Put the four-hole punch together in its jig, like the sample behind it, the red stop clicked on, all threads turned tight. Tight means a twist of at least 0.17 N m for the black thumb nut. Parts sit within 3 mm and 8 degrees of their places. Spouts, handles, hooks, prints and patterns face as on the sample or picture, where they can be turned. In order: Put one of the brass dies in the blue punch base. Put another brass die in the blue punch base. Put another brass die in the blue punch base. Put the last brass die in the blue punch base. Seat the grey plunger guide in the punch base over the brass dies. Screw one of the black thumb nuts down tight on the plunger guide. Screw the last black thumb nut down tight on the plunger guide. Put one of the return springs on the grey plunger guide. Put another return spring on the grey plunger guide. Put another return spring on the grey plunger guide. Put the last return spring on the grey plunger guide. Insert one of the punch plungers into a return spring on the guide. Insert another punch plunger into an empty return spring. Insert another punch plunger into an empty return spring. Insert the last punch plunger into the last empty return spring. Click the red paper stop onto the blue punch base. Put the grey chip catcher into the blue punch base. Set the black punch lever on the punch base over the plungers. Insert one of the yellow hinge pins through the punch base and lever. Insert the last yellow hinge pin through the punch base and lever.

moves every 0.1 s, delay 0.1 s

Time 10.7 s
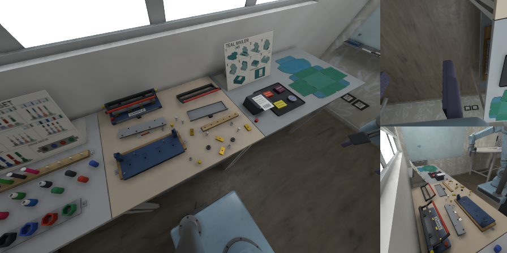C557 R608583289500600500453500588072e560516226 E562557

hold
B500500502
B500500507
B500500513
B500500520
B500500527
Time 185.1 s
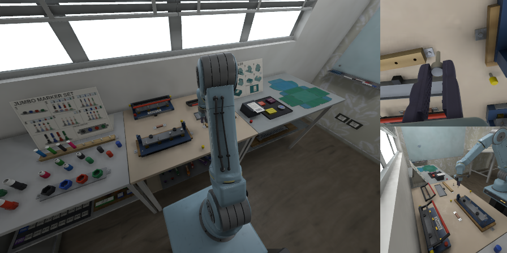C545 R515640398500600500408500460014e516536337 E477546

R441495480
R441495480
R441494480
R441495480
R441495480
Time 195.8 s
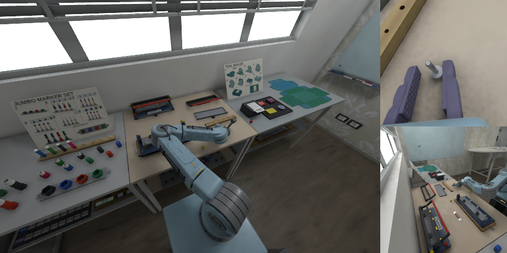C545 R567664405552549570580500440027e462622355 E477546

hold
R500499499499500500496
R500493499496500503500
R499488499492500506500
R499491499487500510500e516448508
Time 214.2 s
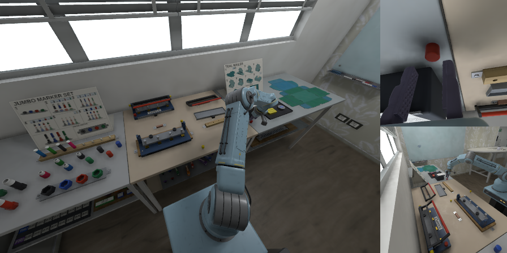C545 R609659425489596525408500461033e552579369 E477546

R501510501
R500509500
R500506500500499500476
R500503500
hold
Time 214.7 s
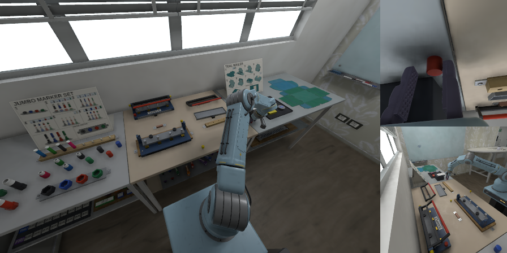C545 R610664425488595528408500460033e554582370 E477546

hold
hold
hold
R500498500
R500489500
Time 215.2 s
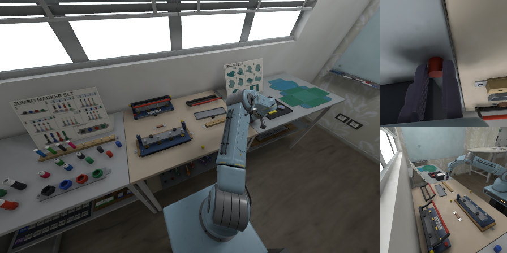C545 R610664425488595528408500460018e554582370 E477546

R499478500
R494468499
R487464496
R472470489
R458481483
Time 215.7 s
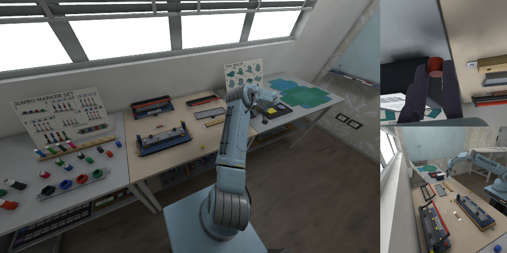C545 R607651424488595529408501460018e550573367 E477546

R446491481500500500500e451472490
R443497479
R440500478
R441500478
R441501478
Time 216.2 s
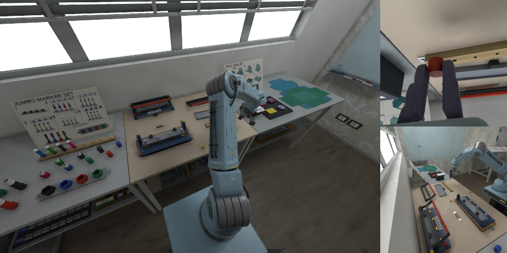C545 R575646412488595529408501460018e520555358 E477546

R441501478
R441500479e459483475
R441500479e460485473
R441500478500500500500e464485470
R441500478e466486468
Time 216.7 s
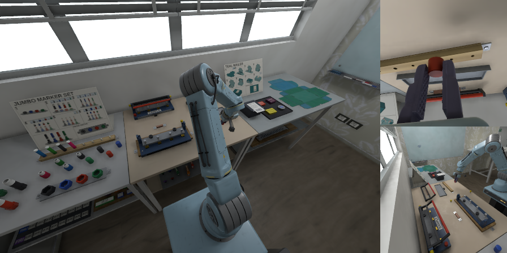C545 R546646401488595529408501460018e503547346 E477546

R441500479e468488467
R441500479e471489466
R440500478500500501500e473490465
R441500478e475492465
R441501479e475495465
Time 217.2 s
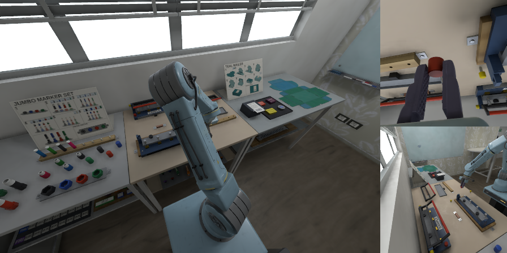C545 R513646389488595529408501461018e485540327 E477546

R441500479
R442500478
R441500478
R440500479
R440500479e474508464
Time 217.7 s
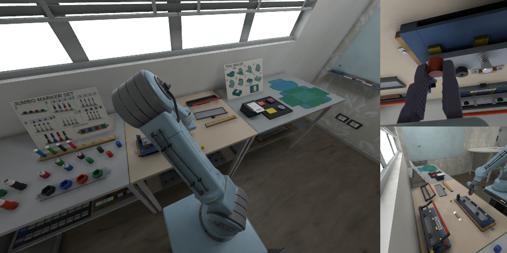C545 R481646376488595529408500461018e473538308 E477546

R440500478e473511463
R441500478e475513464
R442500478
R442500479
R445501480
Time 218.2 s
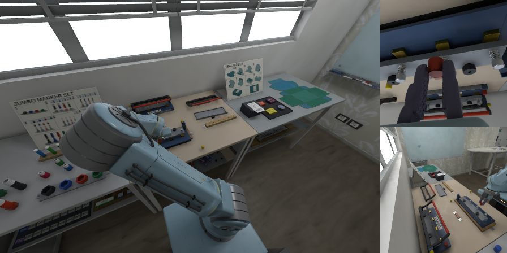C545 R448646364488595529408501460018e459544288 E477546

R451504482
R465512487
R478520492
R490520497
R498515500
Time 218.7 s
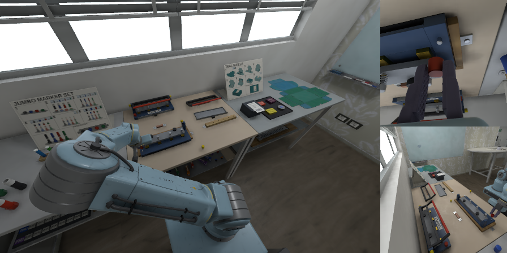C545 R425651355488595529408501460018e449555277 E477546

R501508500
hold
hold
hold
R500502500
R500504500
